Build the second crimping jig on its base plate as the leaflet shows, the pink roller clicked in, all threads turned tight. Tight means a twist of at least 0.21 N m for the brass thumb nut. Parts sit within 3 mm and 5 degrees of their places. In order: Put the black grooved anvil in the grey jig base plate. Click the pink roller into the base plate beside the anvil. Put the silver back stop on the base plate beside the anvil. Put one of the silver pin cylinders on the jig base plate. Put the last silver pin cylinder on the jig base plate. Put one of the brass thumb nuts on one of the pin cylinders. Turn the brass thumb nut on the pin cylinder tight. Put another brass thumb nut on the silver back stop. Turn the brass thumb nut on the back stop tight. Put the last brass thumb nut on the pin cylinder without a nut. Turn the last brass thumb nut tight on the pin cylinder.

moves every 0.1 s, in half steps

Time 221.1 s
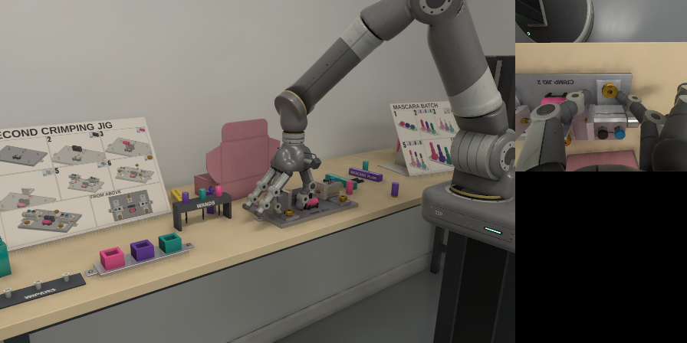C516 R521598514500600500415499447042t500471676i530625657m500536679r470624657e587469472

R435502481t500499500m500489498
R481498435m500497499
R532498422e546480468
R563500455t500506499m500501500
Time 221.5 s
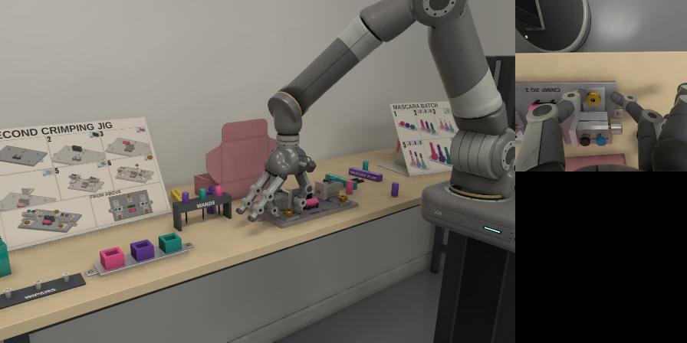C516 R517598506500600500415500447041t500462677i530625657m500527677r470624657e586470467

R562500515t500510498
R521502567t500504499
R470500576t500501500
R437500536m500492499
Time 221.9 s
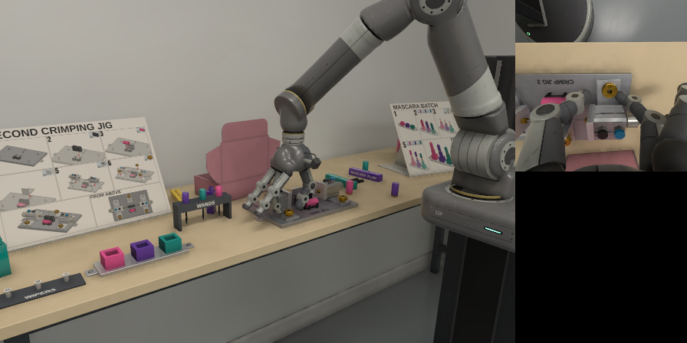C516 R519598516500600500415500447038t500470676i530625657m500532679r470624657e587469472

R437502481m500490498
R481500435m500497500
R532500424e544482470
R563498457t500506499
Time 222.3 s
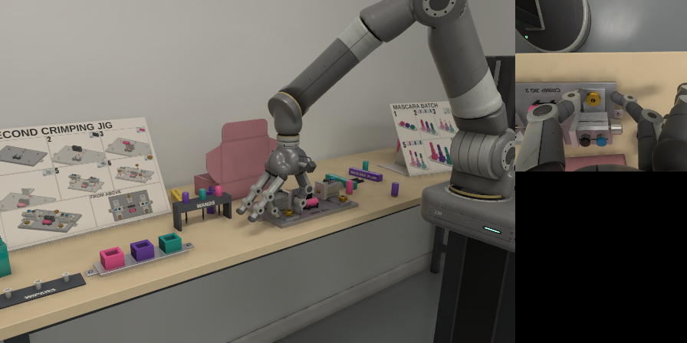C516 R519598504500600500415500447039t500465677i530625657m500527678r470624657e586470467

R562498515t500509498m500501500
R519502565t500504499
R470502576t500501500
R437500536m500492498
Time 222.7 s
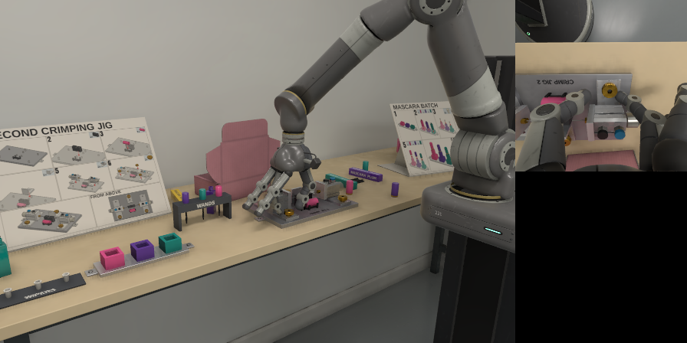C516 R519598516500600500415500447039t500470676i530625657m500532679r470624657e587469472

R437500481m500490498
R481500435m500497500e502504467
R532500424
R563500455
